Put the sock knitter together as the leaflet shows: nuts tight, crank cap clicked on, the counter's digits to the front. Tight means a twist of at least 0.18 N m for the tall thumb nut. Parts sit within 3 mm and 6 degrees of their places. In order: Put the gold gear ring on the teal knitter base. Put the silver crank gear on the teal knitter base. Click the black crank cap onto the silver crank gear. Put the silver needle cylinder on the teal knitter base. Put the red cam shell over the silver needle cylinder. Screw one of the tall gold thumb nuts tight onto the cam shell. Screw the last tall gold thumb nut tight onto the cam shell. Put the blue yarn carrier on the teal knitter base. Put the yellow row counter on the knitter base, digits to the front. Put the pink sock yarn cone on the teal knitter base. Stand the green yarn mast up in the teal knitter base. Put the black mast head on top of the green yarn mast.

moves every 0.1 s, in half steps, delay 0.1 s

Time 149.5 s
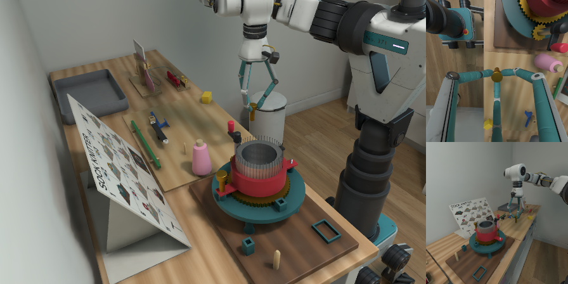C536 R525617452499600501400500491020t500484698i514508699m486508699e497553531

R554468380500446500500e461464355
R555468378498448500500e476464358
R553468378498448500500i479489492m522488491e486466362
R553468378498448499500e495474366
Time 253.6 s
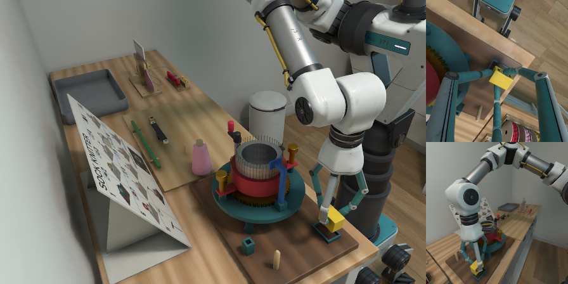C536 R557644374501600500545500411028t500482698i519512699m482511699e523522439

R502512500i482496494e499508494
Ri481495494
Rm520495494
Rt500504499i479495493m521495493
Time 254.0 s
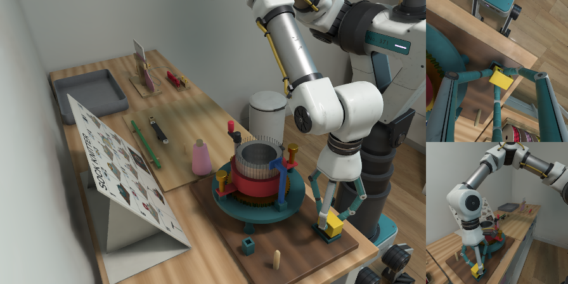C536 R557647374501600500545500411028t500482698i519512699m482511699e523523439

hold
hold
R501504504498498499500i480495494
R498510511495498497500
R496516511495498497500
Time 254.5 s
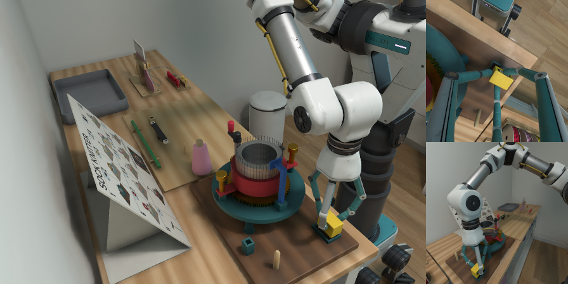C536 R557648374501600499546499411028t500482698i519512699m482511699e522523440

R497514507t500503500
R502514501
R504512499t500503499
R504514499t500502499i482496495m518496494
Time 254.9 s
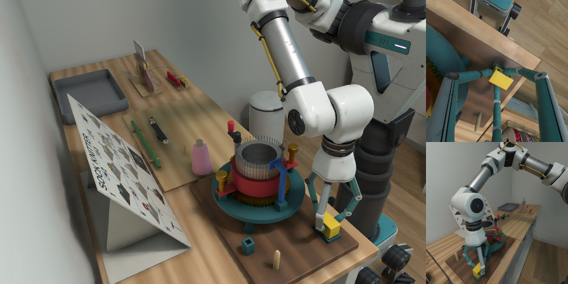C536 R556650375502600498546497411028t500482699i519512699m482511699e521524440

R502512500t500501499i485496495m516497495
R502508500i485496496
Rt500504499i482495494m519495494
Rt500507498i477493492m524492491
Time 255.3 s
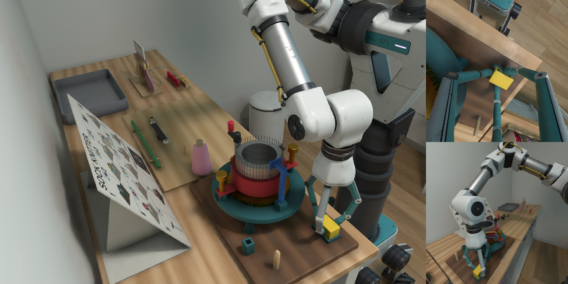C536 R556652375502600498546497411028t500482698i519511699m482511699e521525439

Rt500509498i475492492m526491491
Rt500508498i476493492m524492492
Rt500505499i482495495m517495495
Rt500501500i494498499m506498499
Rt500499500i501500500m499500500
R502500500t500498500i501501500m499501500
Rt500498500i501501500m499501500
Rt500497500i501501500m499501500
Rt500493500i505503500m495503500
Rt500491500i507505500m493504500
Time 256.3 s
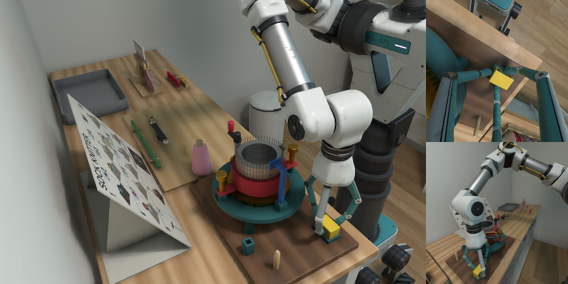C536 R556652375502600498546497411034t500479699i522512699m479512699e521525439

Rt500492501i505503500m495503500
hold
R502496500
R502484500t500499500
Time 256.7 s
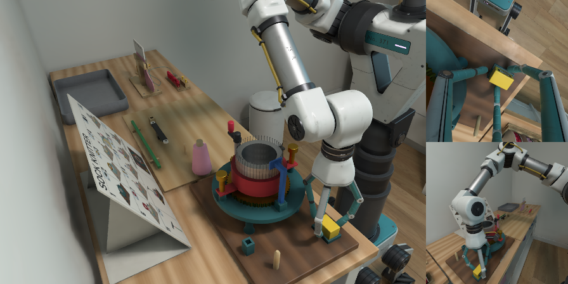C536 R556652375502600498546497411049t500470700i528516699m473515699e521525439

R502470500
R502464500
R502466501
R502478500
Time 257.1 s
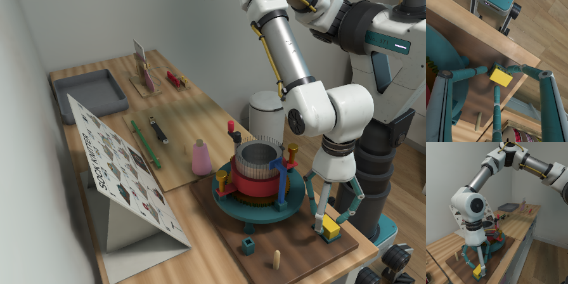C536 R556648375502600498546497412050t500469699i528516699m473515699e521523441

R502488500
hold
Rm499500500
hold
R502494500t500497500i502501500m497502500
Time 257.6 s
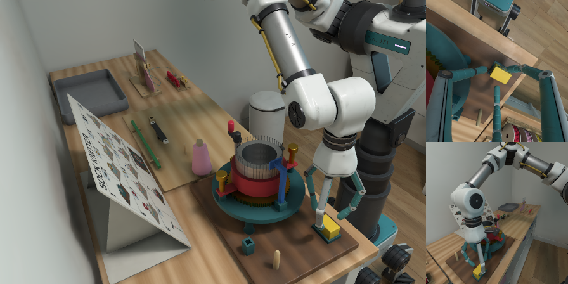C536 R556646375502600498546497411050t500469699i528516699m473515699e521522442

R502478500t500491500i507504500m493505500
R502454500t500486500i511507500m488507500
R504424499t500486500i512507500m487507500
R504398499
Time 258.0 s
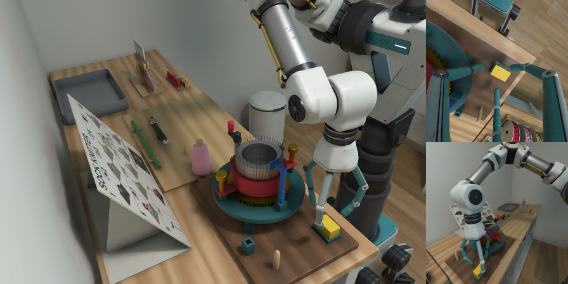C536 R556640375502600497546497411076t500455700i538522699m462522699e521519445

R504380499m496502500
R502370500i502501500
R502366500
R502364500
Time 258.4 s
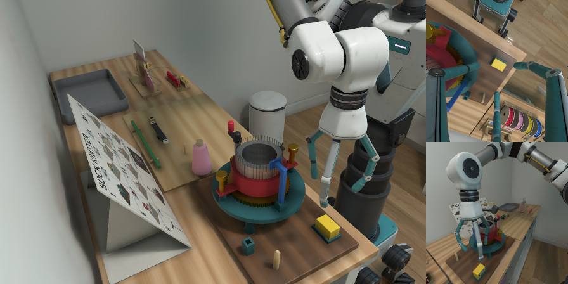C536 R556618375502600497546497411085t500451699i542524699m458524699e523510453

R499364504500496500500
R496364507500492502500
R486366518501482506500
R476372528502472510500
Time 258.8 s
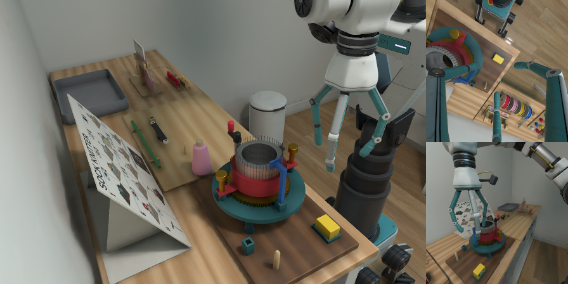C536 R554595376501600497550497414085t500451699i542525699m458524699e526503461

R461388544501456514500
R446408560501442520500
R434436575500428525500
R427458583500422527500
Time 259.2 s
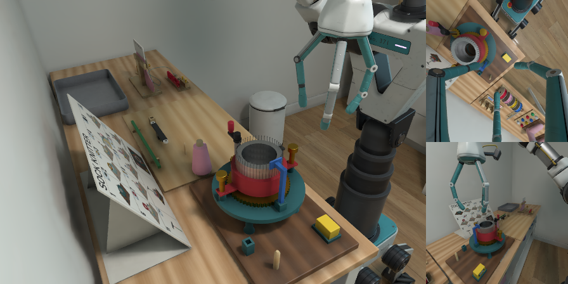C536 R545578386492600496575503433085t500451699i542525699m458524699e524499474

R424472586500418527500
R420476587501418529500
R422478586501418529500e463530620
R422478586503420530500e467536621
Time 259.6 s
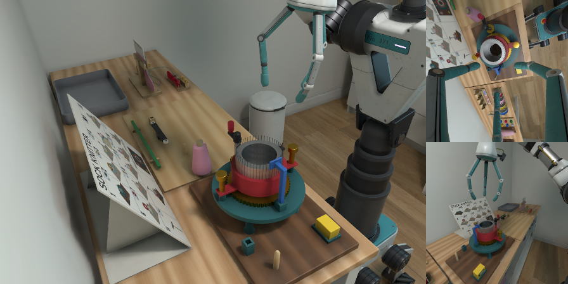C536 R530574400480597488596517476085t500451699i542525699m458524699e517503494

R424478586510422533500e477536610
R423478584517422537500e481538601
R423478584521424538500e488538595
R423478584524426540500
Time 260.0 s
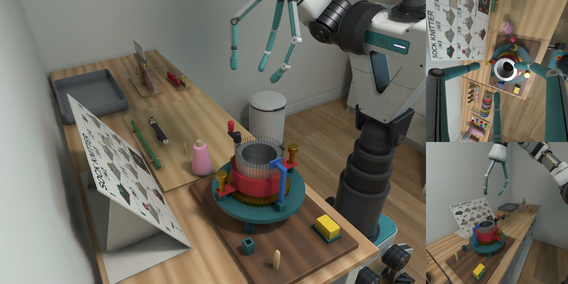C536 R515570415468593482591536523085t500451699i542525699m458524699e513509512

R424480586524426540500
R423488584522426540500
R427518581521430538500
R433550573519436535500e495596610
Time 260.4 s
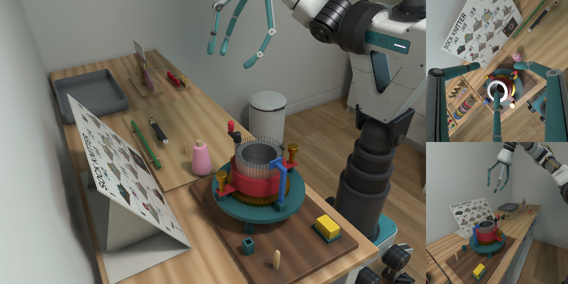C536 R501568429456587476561548562085t500451699i542525699m458524699e511520531

R450586557517450527500e498592593
R468610538510466518500e496586569
R484626520507482511500e490572545
R496632507503490505500e488560528
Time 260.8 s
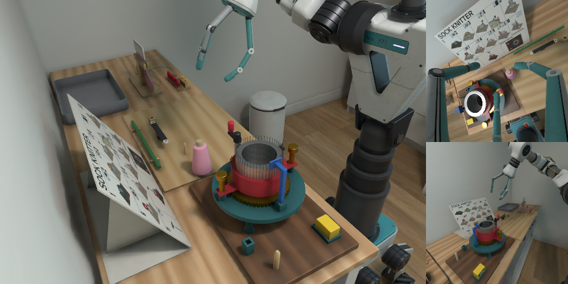C536 R492585437451582471538550578085t500451699i542525699m458524699e510534544

R500632502
R504632499
R504632499
R506630499e480544494
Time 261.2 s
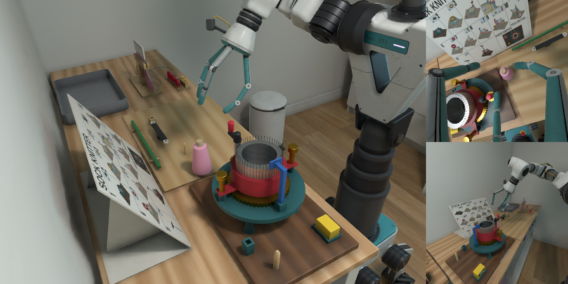C536 R492609437451582471536549579085t500451699i542525699m458524699e507542544

R504616499
R504598499
R501572498
R497548497
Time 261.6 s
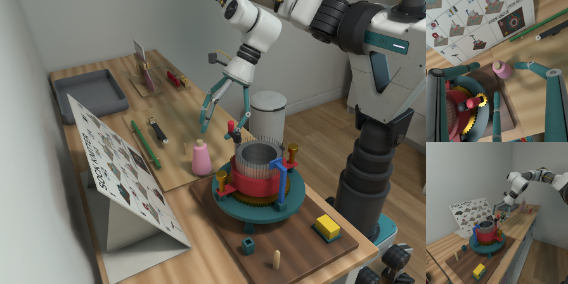C536 R492627437451582471536549579085t500451699i542525699m458524699e503548541

R497526497
R497512497
hold
R501500498
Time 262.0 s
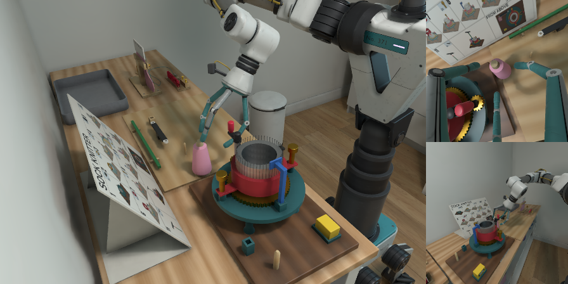C536 R491631437451582471536549579085t500451699i542525699m458524699e502549540

hold
hold
R492512494
R483526488500500502500e493506489
R475538483
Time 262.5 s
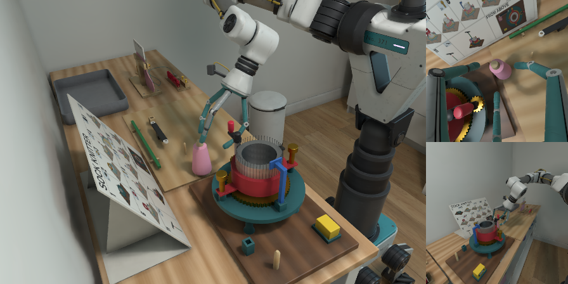C536 R490633436451582471536549579085t500451699i542525699m458524699e501550539

R475540483
R480538486
R483532488
R490520492
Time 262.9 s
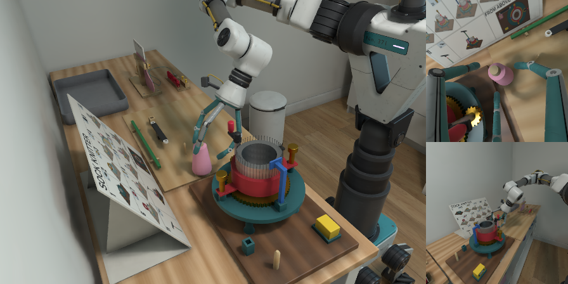C536 R485640433451582471536549579085t500451699i542525699m458524699e499552535

hold
hold
hold
Rt500503500i498498500m503499500
Rt500508500i493496500m507496500
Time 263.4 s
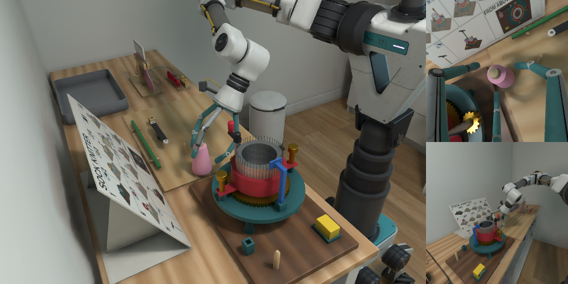C536 R484641433451582471536549579085t500451699i542525699m458524699e499552535

Rt500512500i490494500m510494500
Rt500512500i490494500m510494500
Rt500512500i490494500m510494500
Rt500512500i490494500m510494500
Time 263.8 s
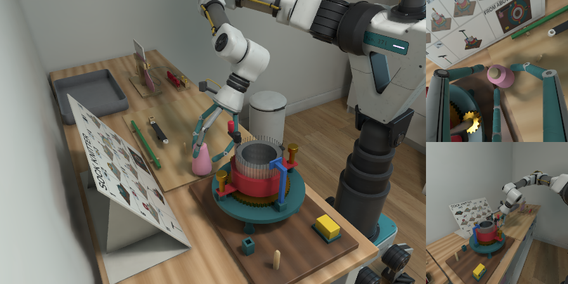C536 R485641433451582471536549579059t500465700i532518699m469518700e499552535

Rt500512500i490494500m511494500
Rt500512500i501501500m501500500
Rt500502499i494498498m505498498
Rt500504497i487493496m510494496
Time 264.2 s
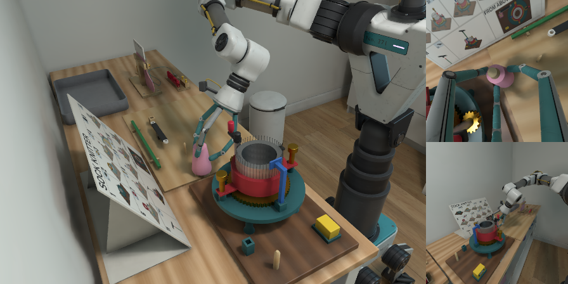C536 R485641433451582471536550579045t500476700i529516700m474516700e499552535

R502496500t500505497i483490496m515491496
R501478504t500508498i485492497m513493497
R498458511
R495442515i487493496m513496497
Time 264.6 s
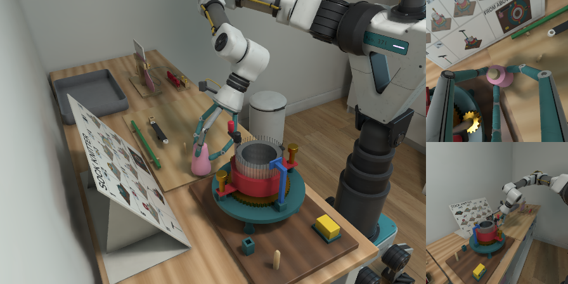C536 R484640433451582471536549579043t500475699i527515700m475513699e500552536

R494434518e528490549
R492428516t500506498e529486543
R493422514
R498404509
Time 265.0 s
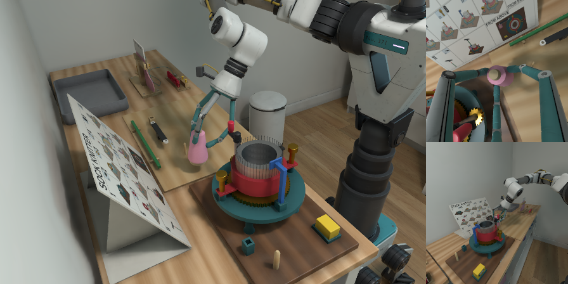C536 R483629436451582471536550579043t500476699i527515699m476514699e504549543

R501386504
R503368497e523464517
R506362490
R516366472500496500500
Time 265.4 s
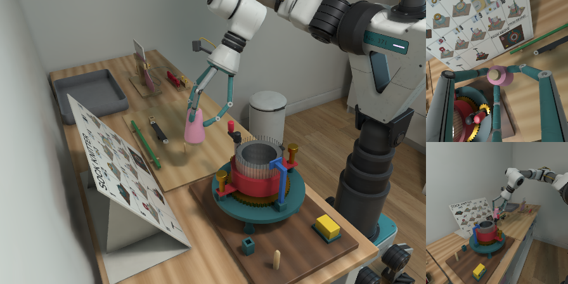C536 R482610437451582471536550579042t500476698i527515699m476514699e508543546

R527378448502492500500
R541404420502488500500e490434432
R552430397503484497500e486428409
R560458383503482497500t500506499i486493496m513497497e483434395
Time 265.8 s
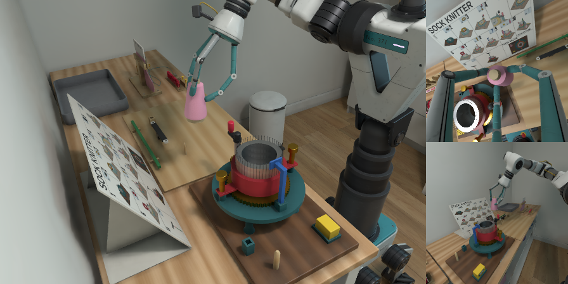C536 R487590428453583469532549581042t500476698i527515699m476514699e506531534

R563474376503482497500e483444387
R565482376503480497500e485456384
R564484374503480495500e489464385
R564484374501480496500e494472386
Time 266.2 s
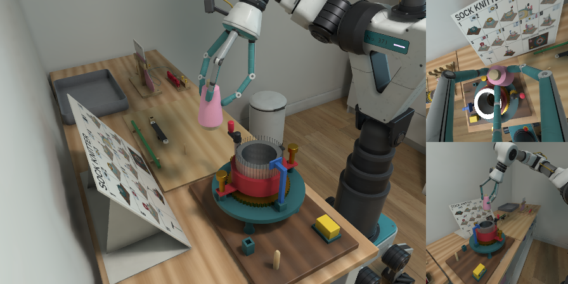C536 R498586407458584467524546586043t500476698i528515699m476515699e504521513

R564486374501480496500e499476385
R565486376501480498500
R563486376503480497500
R564484374501480498500
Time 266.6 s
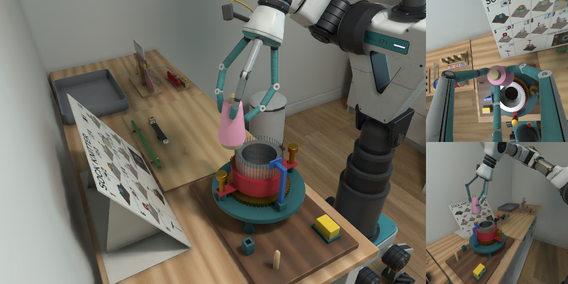C536 R509584385464586464515543589043t500477698i528515699m476515699e505517491

R564488374501480496500e516498387
R563500376501480496500
R560520383501480496500
R551558404501484498500
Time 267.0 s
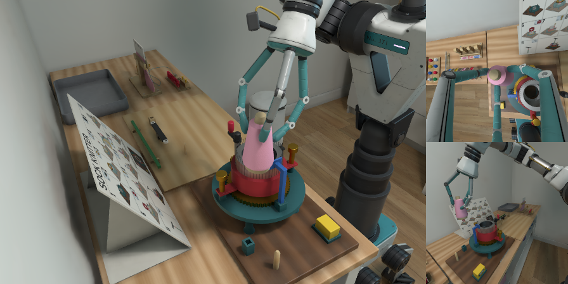C536 R520583363471588462506541591043t500477698i528515699m476515699e509517471

R538592427501488498500
R523618458500492500500t501505499i485494496m512495497
R512628481e482550467
R505624497e484542477
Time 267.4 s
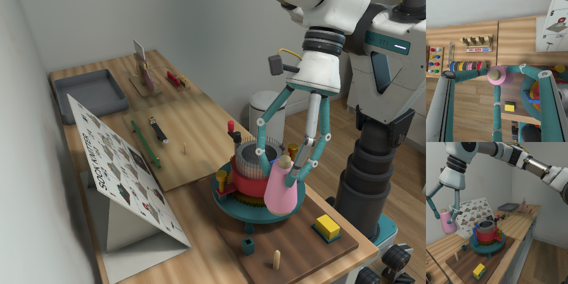C536 R526599351475589461500540592043t500476699i527515699m476515699e508525459

R504608501
R504582501
R504558501
R502534500
